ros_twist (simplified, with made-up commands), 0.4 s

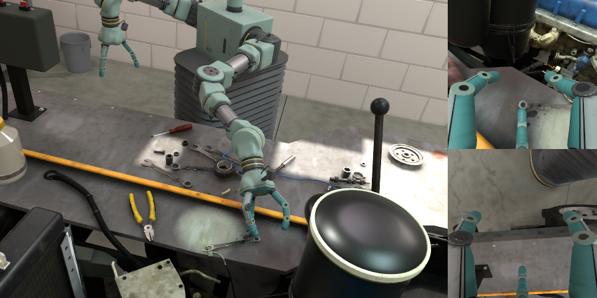R 507 -109 121, 0 0 -100, 0 100 0, 142, tips 0 -82 147, 71 41 147, -71 41 147. L 566 748 36, 39 75 -54, 84 -6 53, 88, tips 0 50 147, 43 -25 147, -47 -28 146. Camera 1146 1162 796, -56 -57 -60, -75 65 9

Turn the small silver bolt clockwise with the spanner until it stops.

right_twist: {linear: {x: 0.000, y: -0.001, z: 0.000}, angular: {x: 0.00, y: 0.00, z: 0.00}}
right_gripper: {position: 0.142}
right_thumb: {thumb_x: 0.000, thumb_y: 0.000, thumb_z: 0.000}
right_index: {index_x: 0.000, index_y: 0.000, index_z: 0.000}
right_middle: {middle_x: 0.000, middle_y: 0.000, middle_z: 0.000}
left_twist: {linear: {x: 0.003, y: 0.009, z: 0.000}, angular: {x: 0.02, y: -0.02, z: 0.01}}
left_gripper: {position: 0.074}
left_thumb: {thumb_x: 0.000, thumb_y: 0.000, thumb_z: 0.000}
left_index: {index_x: 0.000, index_y: 0.000, index_z: 0.000}
left_middle: {middle_x: 0.009, middle_y: 0.008, middle_z: 0.002}
